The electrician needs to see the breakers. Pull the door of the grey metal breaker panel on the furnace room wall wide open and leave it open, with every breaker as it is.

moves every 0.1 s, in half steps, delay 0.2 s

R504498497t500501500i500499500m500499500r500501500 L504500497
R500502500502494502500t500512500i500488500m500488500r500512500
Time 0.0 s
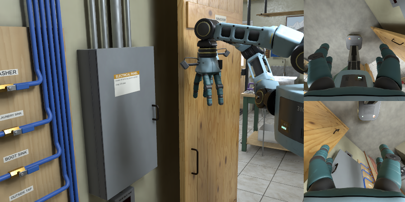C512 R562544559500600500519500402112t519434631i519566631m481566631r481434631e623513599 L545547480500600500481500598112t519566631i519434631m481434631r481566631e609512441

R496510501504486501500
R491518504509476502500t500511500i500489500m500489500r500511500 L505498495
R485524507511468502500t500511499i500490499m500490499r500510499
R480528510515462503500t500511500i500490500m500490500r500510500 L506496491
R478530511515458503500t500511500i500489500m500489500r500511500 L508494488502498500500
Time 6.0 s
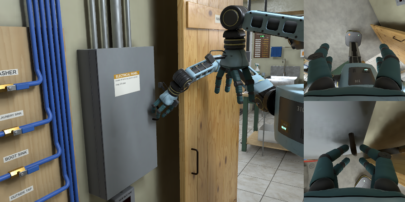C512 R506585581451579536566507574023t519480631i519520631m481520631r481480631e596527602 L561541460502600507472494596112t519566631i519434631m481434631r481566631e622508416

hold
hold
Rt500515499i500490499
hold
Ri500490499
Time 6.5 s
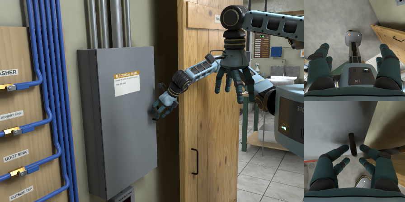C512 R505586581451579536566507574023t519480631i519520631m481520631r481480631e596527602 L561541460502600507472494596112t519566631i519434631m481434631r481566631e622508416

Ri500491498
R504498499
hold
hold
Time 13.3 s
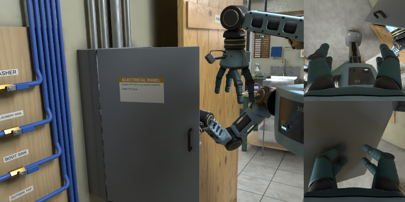C512 R517611498440557443484561578035t519475631i519526631m481526631r481474631e594620580 L561541459502600507472494596112t519566631i519434631m481434631r481566631e622508416

R434498381e439466394
R434496399502500500500e448462407
R441496422e459464423
R451494443
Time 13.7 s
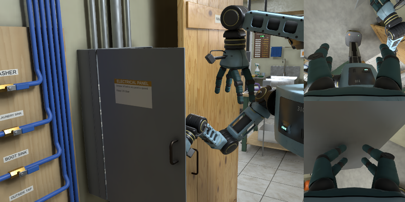C512 R507611477442558442483561578035t519475631i519526631m481526631r481474631e583617562 L561541459502600507472494596112t519566631i519434631m481434631r481566631e622508416

R471494467502502500500
R493496487
R521498514502500498500
R544500536
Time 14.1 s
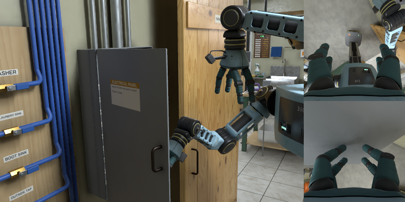C512 R500610468442558443484560578035t519474631i519526631m481526631r481474631e577612552 L561541459502600507472494596112t519566631i519434631m481434631r481566631e622508416

R564500554502498498500
R576500562502496498500
R576500560504496497500
R567500549
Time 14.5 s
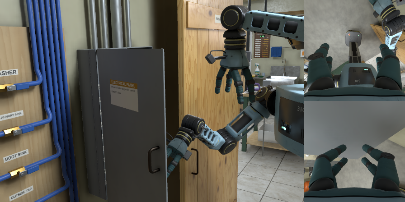C512 R506610473443559443484560579035t519474631i519526631m481526631r481474631e579614555 L561541459502600507472494596112t519566631i519434631m481434631r481566631e622508416

R546500533e522514528
Re513510512
hold
hold
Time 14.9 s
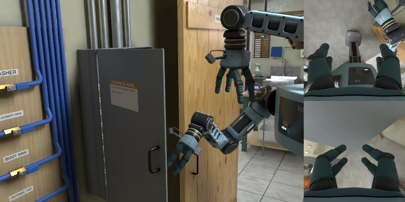C512 R516610480444560443483559579035t519474631i519526631m481526631r481474631e584618564 L561541459502600507472494596112t519566631i519434631m481434631r481566631e622508416

hold
hold
hold
hold
R503500504
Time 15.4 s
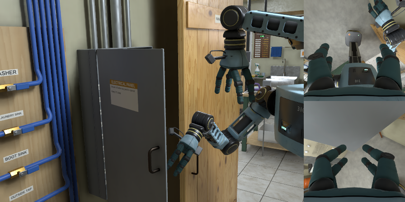C512 R516611481444561443483559579035t519474631i519526631m481526631r481474631e584619564 L561541459502600507472494596112t519566631i519434631m481434631r481566631e622508416

hold
hold
hold
hold
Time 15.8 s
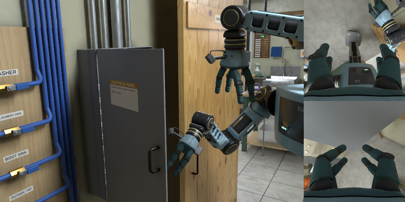C512 R516611481444561443483559579035t519474631i519526631m481526631r481474631e584619564 L561541459502600507472494596112t519566631i519434631m481434631r481566631e622508416

hold
hold
hold
hold
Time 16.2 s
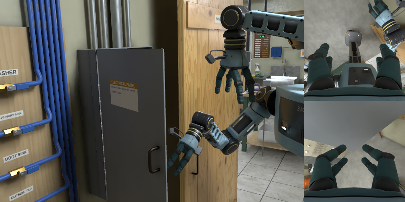C512 R516611481444561443483559579035t519474631i519526631m481526631r481474631e585619564 L561541459502600507472494596112t519566631i519434631m481434631r481566631e622508416

hold
hold
hold
hold
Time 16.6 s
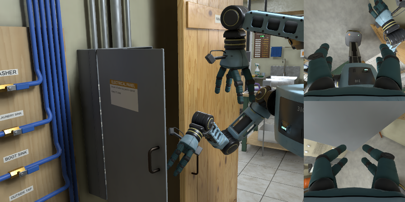C512 R516611481444561443483559579035t519474631i519526631m481526631r481474631e585619564 L561541459502600507472494596112t519566631i519434631m481434631r481566631e622508416

done
